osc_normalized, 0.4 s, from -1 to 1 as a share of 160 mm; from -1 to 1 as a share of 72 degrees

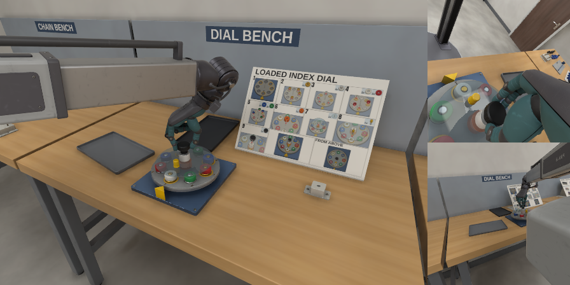R 650 -178 118, 0 1 -100, -47 88 0, 31, tips 15 25 121, 24 71 123, 6 71 123, -8 30 73, -17 31 64. Base. Camera 138 -590 494, 74 45 -50, 50 -86 -3

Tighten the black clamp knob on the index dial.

[-0.003, 0.000, 0.001, -0.004, 0.003, -0.543, 0.65, 0.000, 0.000, 0.000, 0.000, 0.000, 0.000, 0.000, 0.000, 0.000, 0.001, -0.008, -0.025, -0.001, -0.005, -0.022, 0.000, 0.000, 0.000]
